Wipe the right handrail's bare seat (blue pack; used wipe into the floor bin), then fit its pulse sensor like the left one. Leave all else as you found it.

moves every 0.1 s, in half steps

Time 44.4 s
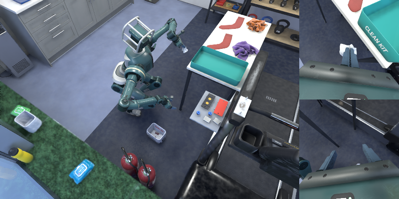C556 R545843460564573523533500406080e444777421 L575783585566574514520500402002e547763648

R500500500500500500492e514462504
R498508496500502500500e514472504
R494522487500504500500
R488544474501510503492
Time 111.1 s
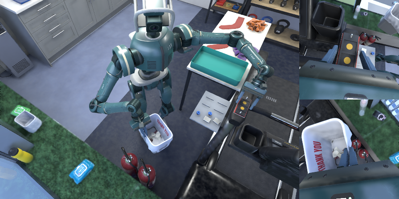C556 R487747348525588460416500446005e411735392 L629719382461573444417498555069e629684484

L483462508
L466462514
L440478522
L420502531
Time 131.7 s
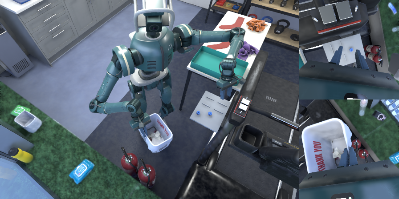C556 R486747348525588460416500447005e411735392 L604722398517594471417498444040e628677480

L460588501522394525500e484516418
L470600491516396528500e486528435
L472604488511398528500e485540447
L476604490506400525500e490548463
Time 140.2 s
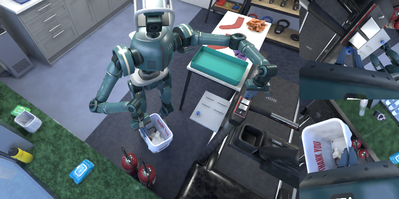C556 R486747348525588460416500446005e411735392 L637717396499600499401500517022e625677469

L500504500502612501500
L500504500502610501500
L498504499502612501500
L498504499502612501500
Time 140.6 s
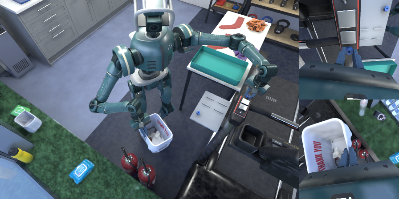C556 R486747348525588460416500446005e411735392 L638717396499600498445501583022e625678469

L498504499502612501500
L498504499502612501500e499496497
L498504499502610501500
L498504499502610501500
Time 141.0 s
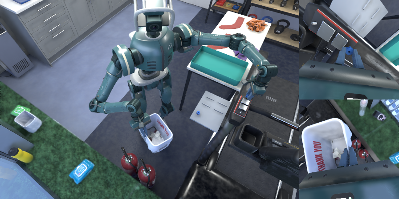C556 R486747348525588460416500446005e411735392 L638717396499600498523502597022e625678469

L498504499502612501500
L498504499502610501500
L498504499502604501500
L497504501502566501500
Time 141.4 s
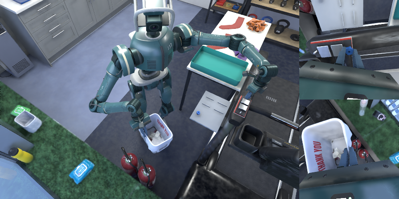C556 R486747348525588460416500446005e411735392 L638717396499600498585502553022e625678468

L499504502502526501512
hold
L500504500
hold
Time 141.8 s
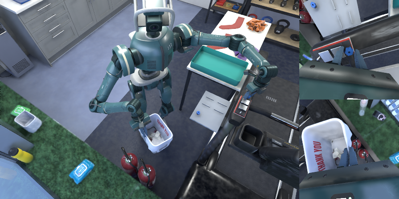C556 R486747348525588460416500446005e411735392 L637717396498600499591502542034e625679468

L500500500501492498500
L499498502501452498500
L499496502500408500500
L499496502498386499500
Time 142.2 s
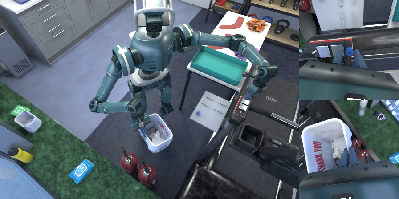C556 R486747348525588460416500446005e411735392 L637717396499600499571502570034e625678468

L500498500500382500500e499492502
L500500500500380500500
L500498500500382500500
L500500500501382498500
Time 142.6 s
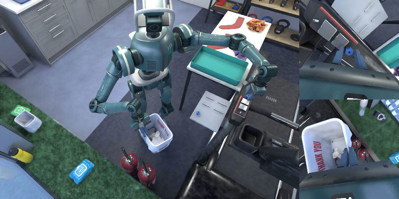C556 R486747348525588460416500446005e411735392 L637717396498600499493501600034e625678468

L502500501501380498500
L500500500500380500500
L500500500498380499500
L500500500500382500500
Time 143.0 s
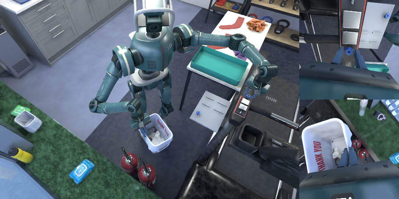C556 R486747348525588460416500446005e411735392 L637717396499600499419500558034e625678468

L500500500500382500500e499490502
L500500500501380498500
L499500502501382498500
L499500502500382500500
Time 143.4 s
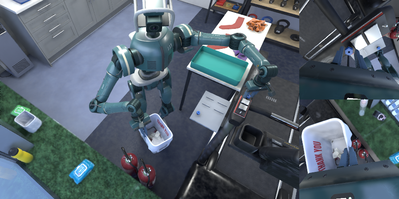C556 R486747348525588460416500446005e411735392 L637717396499600499403499476034e625676468

L500500500500382500500
L500500500501380498500
L500500500501380498500
L500500500500382500500
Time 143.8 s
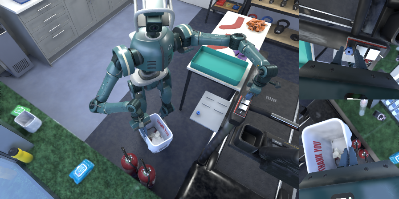C556 R486747348525588460416500446005e411735392 L637717396499600499456499410034e625677468

L500500500500382500500
L500500500501380498500
L500500500501380498500e499492502
L500500500498382499500
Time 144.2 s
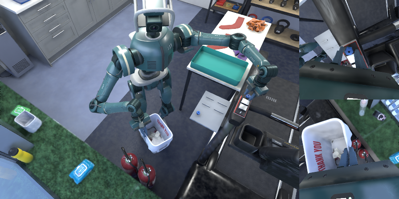C556 R486747348525588460416500446005e411735392 L637717396499600499530500405034e625676468

L499500502498388499500
L500500500500428500500
L500500500500474500466
L500500500
